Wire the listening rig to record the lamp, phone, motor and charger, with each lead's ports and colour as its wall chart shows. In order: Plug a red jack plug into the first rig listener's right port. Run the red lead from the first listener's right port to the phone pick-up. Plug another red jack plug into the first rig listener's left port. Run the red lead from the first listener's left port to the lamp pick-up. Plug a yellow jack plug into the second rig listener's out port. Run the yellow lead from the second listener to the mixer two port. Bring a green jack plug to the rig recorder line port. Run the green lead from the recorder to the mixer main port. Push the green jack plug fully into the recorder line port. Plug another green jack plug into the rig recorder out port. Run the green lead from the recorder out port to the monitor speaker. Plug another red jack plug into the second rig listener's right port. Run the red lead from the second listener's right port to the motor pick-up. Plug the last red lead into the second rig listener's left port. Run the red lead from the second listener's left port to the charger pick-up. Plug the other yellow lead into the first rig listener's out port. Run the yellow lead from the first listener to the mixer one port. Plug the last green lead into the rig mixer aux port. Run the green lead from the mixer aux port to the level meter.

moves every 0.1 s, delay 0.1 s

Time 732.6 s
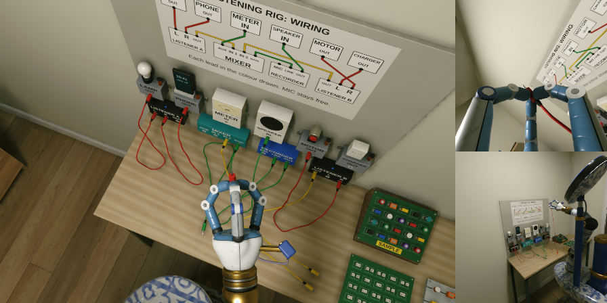C568 R507658298496463593498593537008t500489631i512505632m489507632e440695198

R523524495499506500500
R526525496497504501500
R530528494495502501500
R537534492493502501500
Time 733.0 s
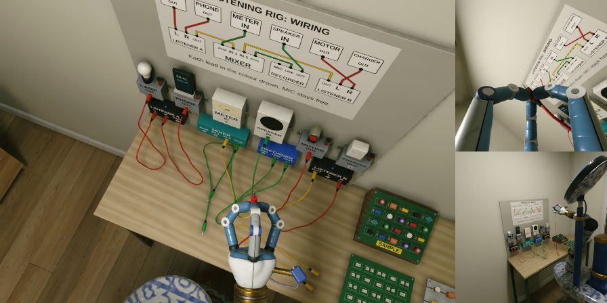C568 R517670293506464593501593536008t500490631i512505632m489507632e440695199

R543539490491502502500
R544541489490503502500
R545542489489503503500m516496488
R546543489487503503500
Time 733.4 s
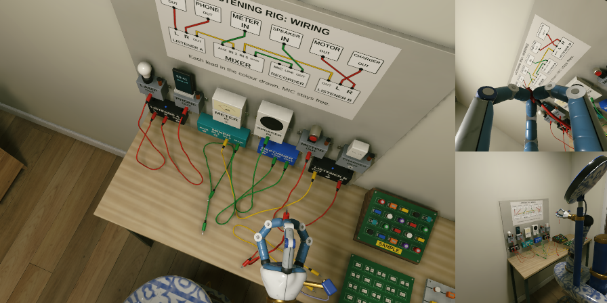C568 R535687288510476597500597524008t500490631i512506632m489507632e451690207

R546542490486504503500
R546543489486504503500
R545543490485504503500
R544544493485505504500
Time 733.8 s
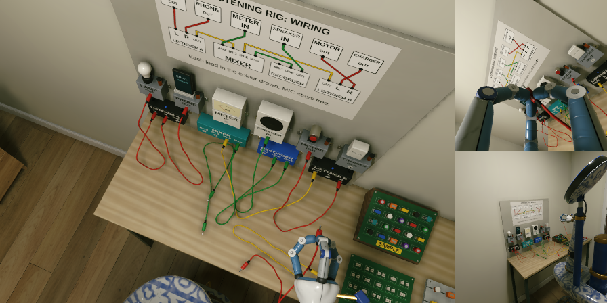C568 R555707283515496599496600505008t500490631i512506632m489507632e467686221

R541546499485505504500
R536549508484505503500
R528550519485505503500
R518550530485505503500
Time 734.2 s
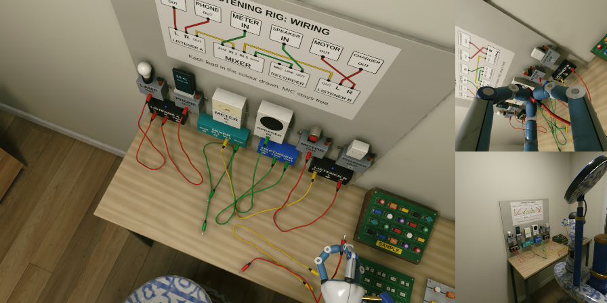C568 R573728283520520596491598482008t500490631i512506632m489507632e484688234

R511548539484505503500
R504546544485505503500
R501544546486505503500
R499543548486504503500
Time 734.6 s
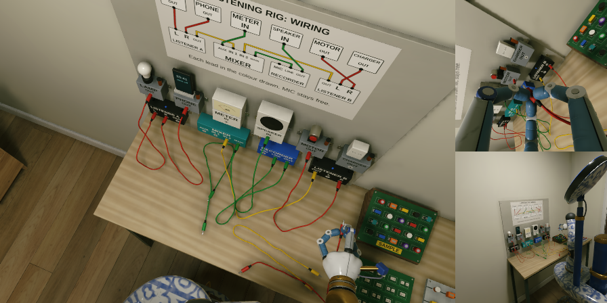C568 R579751298524542588484591461008t500490631i511506632m489507632e489691242

R499543548486504502500
R500544548487504502500
R500544546489504502500
R502542542491503501500
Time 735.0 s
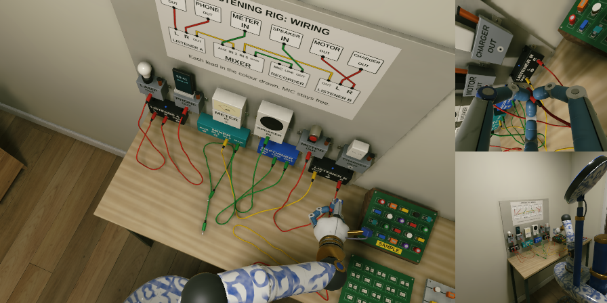C568 R580771318526560576478580445008t500490631i511506632m489507632e493696255

R502537536493503501500
R503530527496502501500
R503523521498501500500
R503519516499501500500
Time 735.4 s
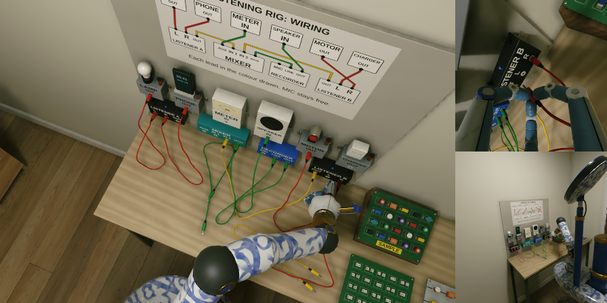C568 R581788332526569568474573437008t500490631i511506632m489507632e497704268

R502514511
R501507505500501499500
Rt500508495i486492490m514491490
hold
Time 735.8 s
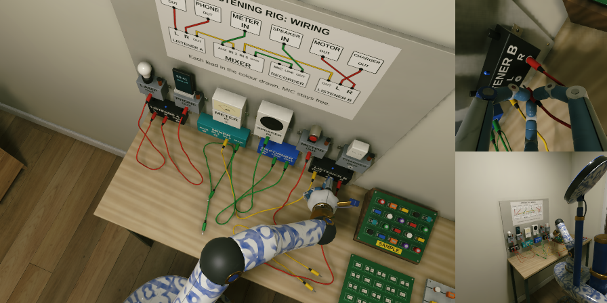C568 R582795337527569567473572436008t500490631i511506631m489507632e500708272

Rt500507495
hold
Rt500504498i486495491m514494491
Rt500503499i487495491m512494491
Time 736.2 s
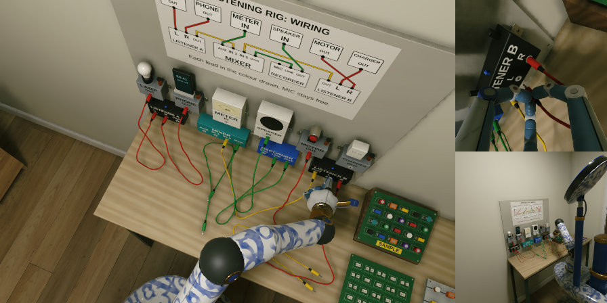C568 R582795337528569567474572436005t500493629i511504633m489505633e500708272

Rt500502500i488496492m512495492
R501500501i489496493m511496493
R502498503504503498500t500500501i490497494m509496494
R503497504508506497500i491498495m508497495
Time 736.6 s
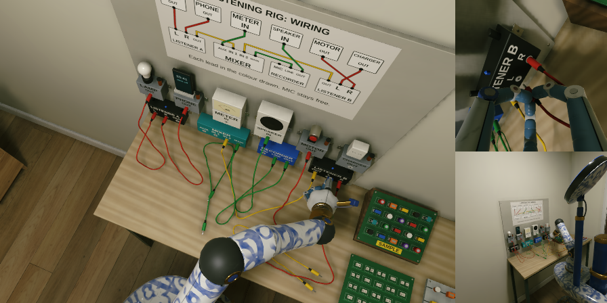C568 R582795337528569567474572436005t500493629i512504633m489505633e500708272

R502497502506505498500t500499502i492499496m507498496
R501499501t500498502i494499496m506499496
Rt500498502i494500497m505499497
Ri495500497
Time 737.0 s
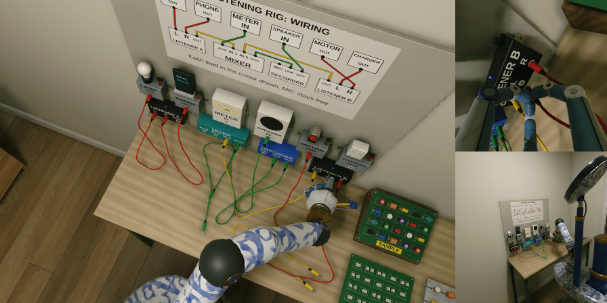C568 R584794338534563570472577443006t500492630i512504634m488505634e500707271

Rt500499501i495500498m504499498
Rt500499501i496500498m504500498
hold
R500500501499499500500t500499501i496501498
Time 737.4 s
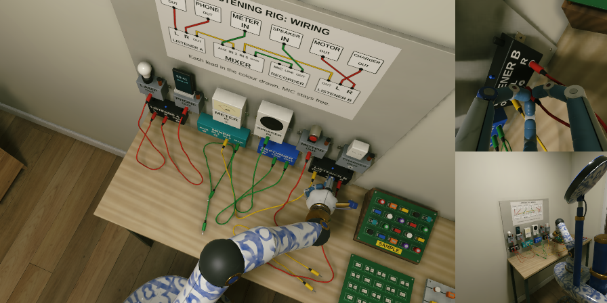C568 R584794338534563570472578443007t500491631i512504634m488505634e499707271

R501500502498498501500
R501500503498498501500t500499501i498502499m502501499
R502501503i497501499m503501499
R502500504i497501498
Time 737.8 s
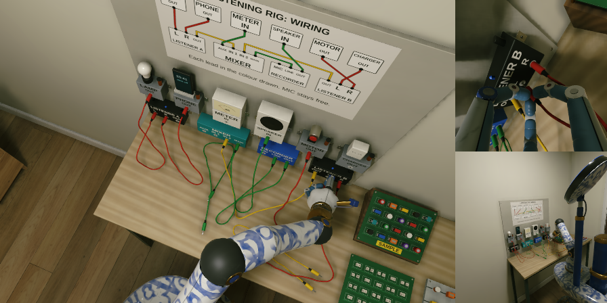C568 R584794339532565569473576441008t500490632i512505634m488505634e500708272

R501500504i496500498m504500498
Ri496500497m504499498
R501500501i495499497
R501500501m505498497
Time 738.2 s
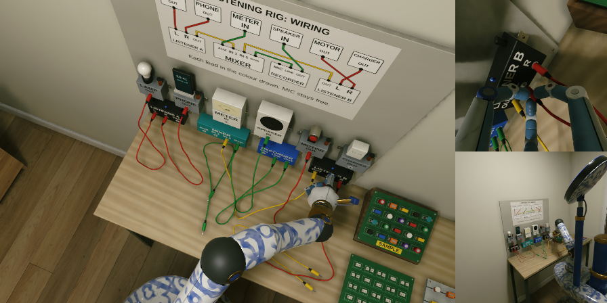C568 R584794340531565569473576441009t500489633i512506634m488507634e500709273

Ri494499497
hold
Rm506498497
Ri493499496m506497496
hold
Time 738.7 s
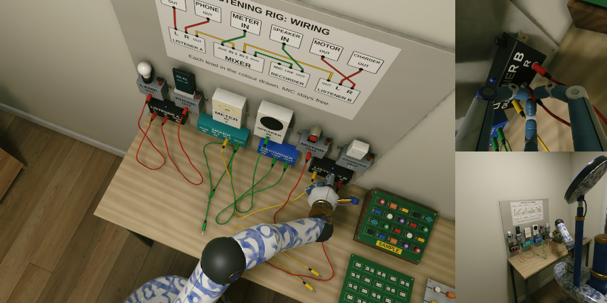C568 R584794340531565569473576441009t500489633i512506634m488507634e500709273

R500500501504500499500i492498496m507497496
R501500501507501498500
R501500502i491498495
R502499504501500499500m508497495
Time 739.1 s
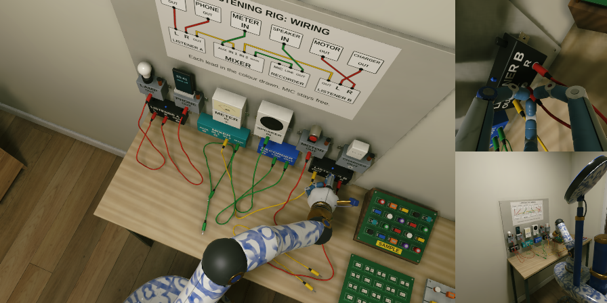C568 R584794340533561572474579445009t500489633i512506634m488506634e501709272

hold
R501499503i491498495m509496495
R501500504i490498494m509496494
R501502504m510496494
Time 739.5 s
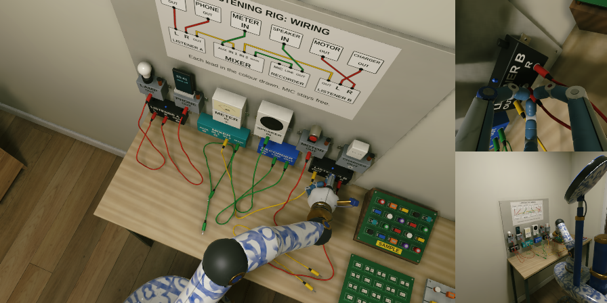C568 R585794341533560572474580445009t500489633i511506634m488507634e501709272

Ri490497494m510495494
R502500504
Ri489497494m511495493
hold
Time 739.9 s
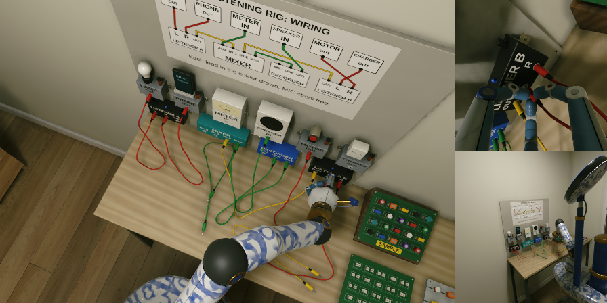C568 R585794341533561572474580445009t500489633i511506633m488507634e502709272

Ri489497494m512495493
Ri489497493m512495492
Rm513495492
R500499502i488497493
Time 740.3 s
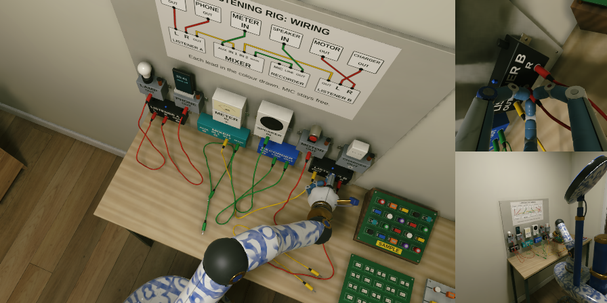C568 R585794342533560573474580445008t500489633i511506633m488506634e502709272

R500499501501501500500
Rm514495491
R501501502i488497492
R501501503i487497492
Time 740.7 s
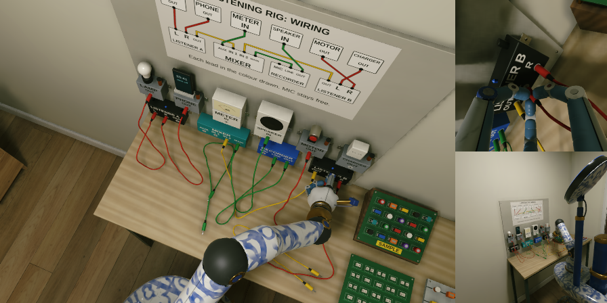C568 R585794342533560573474580446008t500489633i511505633m488506634e501709272

R500499504m515496490
R500497504
R502496503
R503497502i486497491m515495489
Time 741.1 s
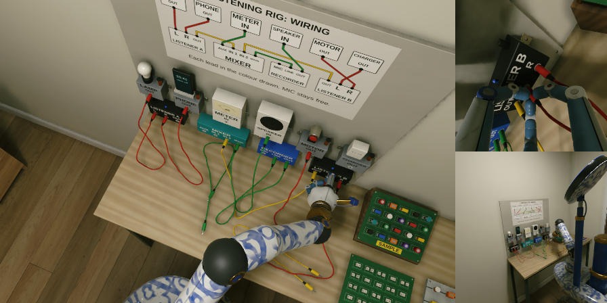C568 R585794342533560573474580446008t500489633i511506633m488506634e501709272

R504499502
R503500502m516494489
R501500503i485497491m516494488
R500500504
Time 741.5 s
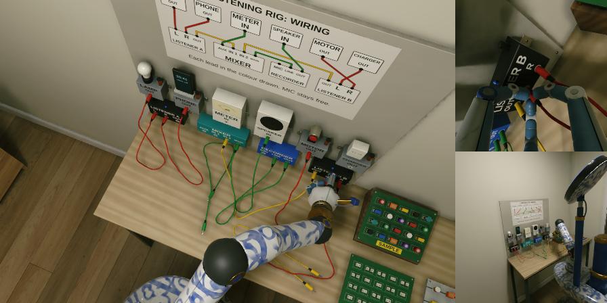C568 R585793342533560573474580446008t500489633i511506633m488507634e502709272

Rm517494488
Ri485497490m517494487
hold
Rt500498500i485498490
Rt500495500i489500491m513496488
hold
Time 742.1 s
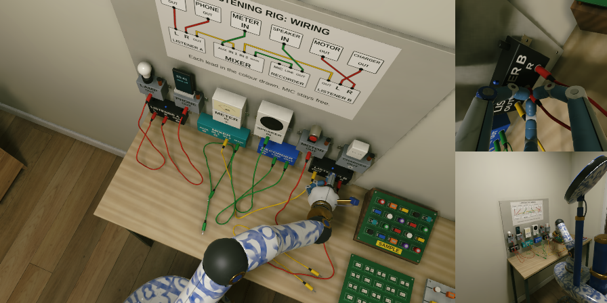C568 R585794342534560572474580446009t500488633i511506633m488507633e502709272

Ri490501491m512496488
Rt500497501m512497489
Rt500496501m511497489
Rt500495502i490501493m511497490
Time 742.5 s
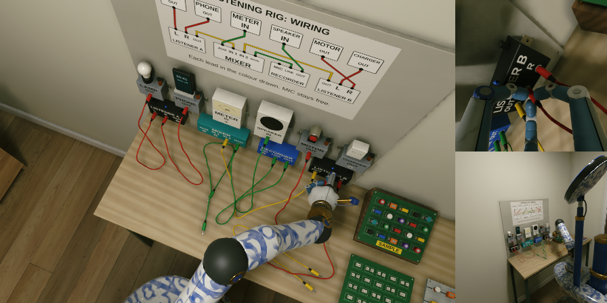C568 R585794342534560573474580446011t500487631i512507631m488507631e502709272

R500500501504502498500t500493502i492502494m509498491
R499500500510504496500t500492503i493502495m509498492
R499500499513503495500t500493503i493503496m508498493
R499501499513502495500i494503497
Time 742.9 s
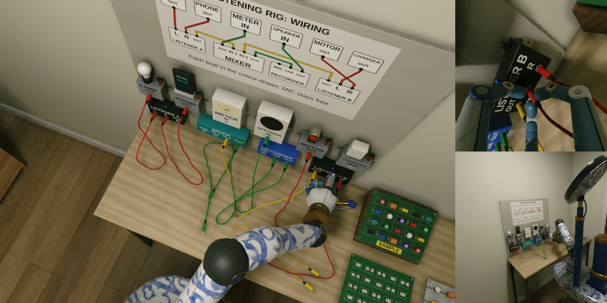C568 R585793342538551577476586455016t500481633i512507630m489508630e502709272

R500501499514501494500t500502500m506497495
R500502499514501494500t500503499i494503498
R500502499514501494500t500503499i495503498m505497496
R500502499515501494500m505497497
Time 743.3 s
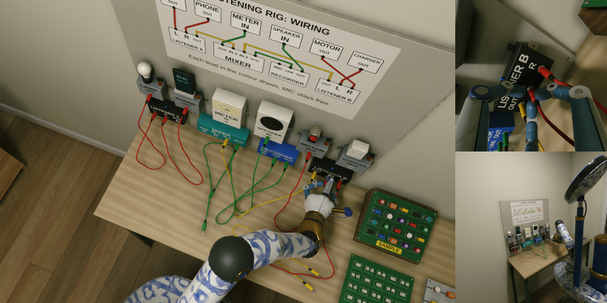C568 R585793342542531585483595473016t500481633i513508630m489508629e505712274

R500503500513499493500i496503499m504498498
R501505501511495492500i496502499
R502505502509495493500m503499499
R501505502506496496500i497501500m503501500
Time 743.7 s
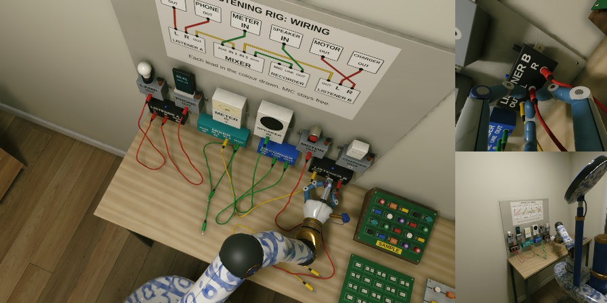C568 R585793341540512591494599490015t500482633i512510631m488505629e510719277

R500503502503498498500i498500500m502502501
hold
Ri500500501m501502502
Rm500502502
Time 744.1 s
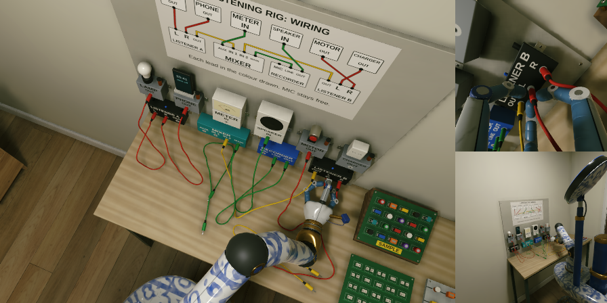C568 R585794342538508592497600493015t500482633i511511631m488507630e513723278

Ri501499501m499502502
Rm498501501
Ri502499501m497501501
Ri502498500m497500500
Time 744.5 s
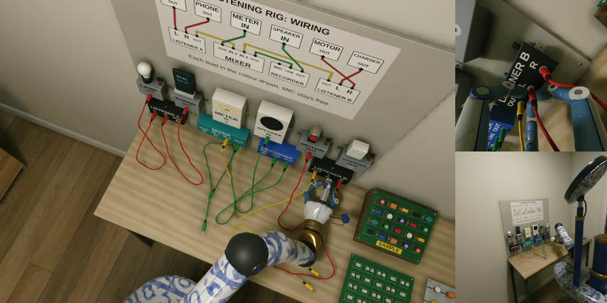C568 R585794342538508592497600493017t500482633i512510632m487509632e514723278

R500502501i503498500
Rt500506500i496496500m504497500
Ri496498500m504497500
R500500500t500505500i496498500m504497500
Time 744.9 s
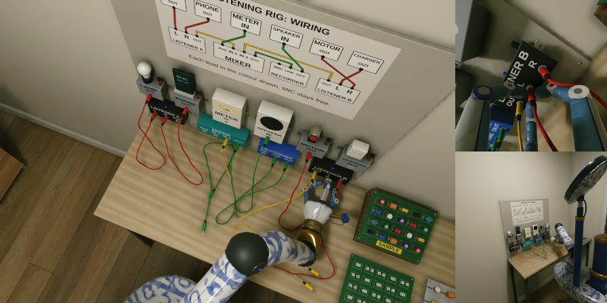C568 R585795342538508592497600493014t500485633i513507633m487508633e514724278

Rt500501499i497499499m502498499
Rt500507495i490494493m510494493
Rt500513491i483490486m517490486
Rt500515489i480488482m520489482
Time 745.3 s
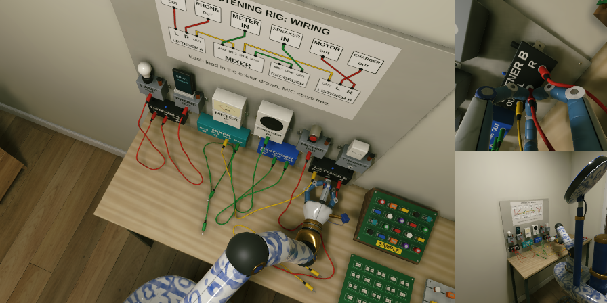C568 R585795342538508592497600493007t500488632i510506632m490505632e514724278

Rt500515489
R501500502i482489484m519490484
R502500506t500514490i482490485m518490485
R504501510
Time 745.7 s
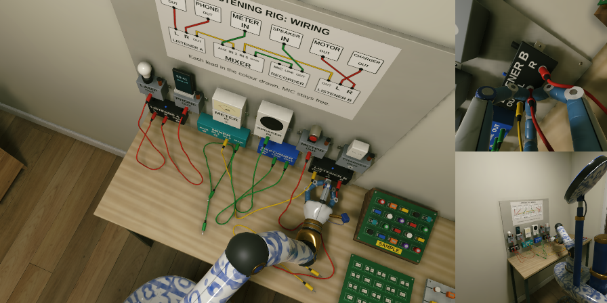C568 R585795343538507592497600493006t500489632i509506632m490505632e514724278

R505500513t500513491i483490486m517491486
R505500513i484490486
hold
R502501506i483489485m518490485e498503504
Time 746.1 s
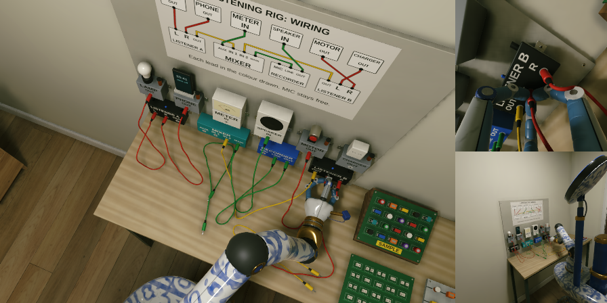C568 R586795345538507592497600493006t500489631i509506631m490506632e514725278

R500501502t500514490i482489484m519489484
R500501500
R500501500
hold
Rt500514490i483490485m518490485
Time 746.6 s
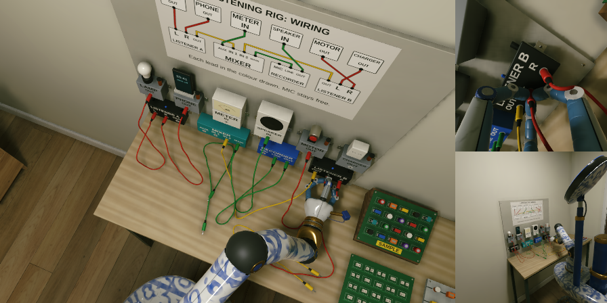C568 R586795344538507592497600493006t500489632i509506632m490505632e513725279

hold
Rt500512492i485491487m516491487
Rt500504496i493496494m508496494
Rt500496499i503501499m498502499
Rt500493501i507504501m494504501
Rt500493501i507505501m493505501
Ri507504502
Rt500499500i505503501m498501500
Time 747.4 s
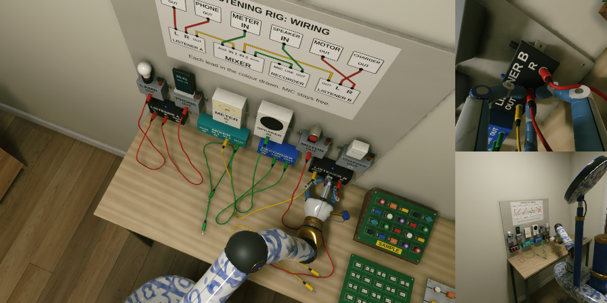C568 R586795345538508592497600493020t500482632i515509632m484509632e513725279

Ri503502501
Rm501500500
hold
Ri500500501
Ri499499500
hold
R499500497i498499499
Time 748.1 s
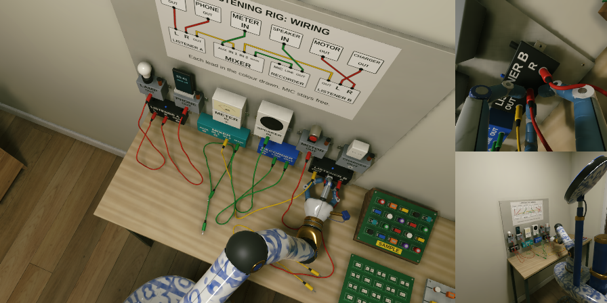C568 R586795345538508592497600493023t500481632i518511633m484510632e513725279

R497500492i498499500
R494498486
R493497482i499499500
R491496478
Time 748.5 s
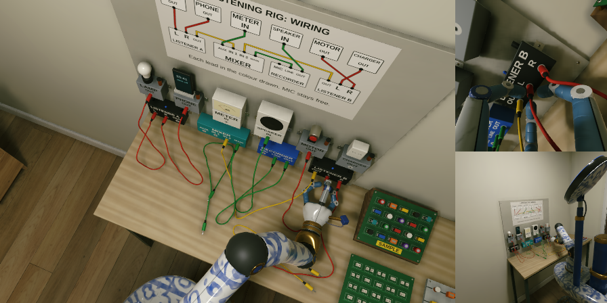C568 R584795340538508592497600493021t500481632i516509633m484510632e513723278

R489496475
R487492469498499501500e494484489
R486488463494499502500e487475484
R484485458489499504500t500498500i502502499m498501500e480466476
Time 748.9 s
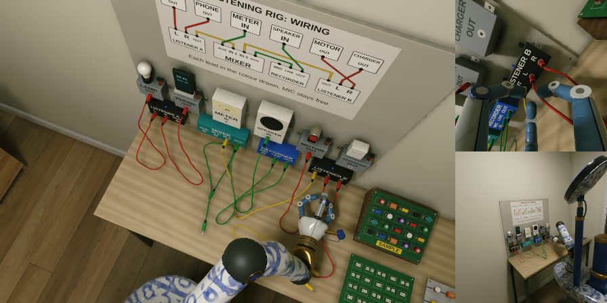C568 R579792328538510592496599491021t500481632i516509633m484510632e512718274

R482483454486500505500
R481484457486500506500t500498500i502501500
R481488465486499506500
R486493477489499504500
